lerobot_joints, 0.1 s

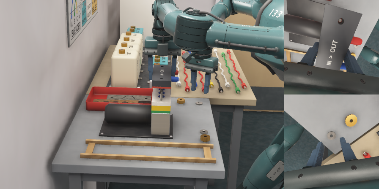R joints 86 73 -105 139 -106 78 8, 288 -256 60, 0 0 -100, 86 -51 0, 40. L joints 96 8 -92 88 -84 90 -10, 428 -43 174, 0 0 -100, -100 0 0, 57. Torso joints 393. Base. Camera 432 1359 626, 4 -94 -35, -100 -5 1
{"right_j1.pos": 85.5, "right_j2.pos": 72.9, "right_j3.pos": -105.2, "right_j4.pos": 138.8, "right_j5.pos": -105.7, "right_j6.pos": 78.3, "right_j7.pos": 8.4, "right_grip.pos": 37, "left_j1.pos": 96.4, "left_j2.pos": 7.6, "left_j3.pos": -91.5, "left_j4.pos": 88.0, "left_j5.pos": -83.7, "left_j6.pos": 89.5, "left_j7.pos": -9.8, "left_grip.pos": 52, "t1.pos": 393.1, "forward.pos": 0.0, "left.pos": 0.0, "turn_left.pos": 0.0}

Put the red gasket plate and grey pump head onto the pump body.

{"right_j1.pos": 85.5, "right_j2.pos": 72.9, "right_j3.pos": -105.2, "right_j4.pos": 138.8, "right_j5.pos": -105.7, "right_j6.pos": 78.3, "right_j7.pos": 8.4, "right_grip.pos": 37, "left_j1.pos": 96.2, "left_j2.pos": 7.7, "left_j3.pos": -91.7, "left_j4.pos": 88.3, "left_j5.pos": -84.0, "left_j6.pos": 89.3, "left_j7.pos": -9.6, "left_grip.pos": 43, "t1.pos": 393.2, "forward.pos": 0.1, "left.pos": 0.0, "turn_left.pos": 0.0}
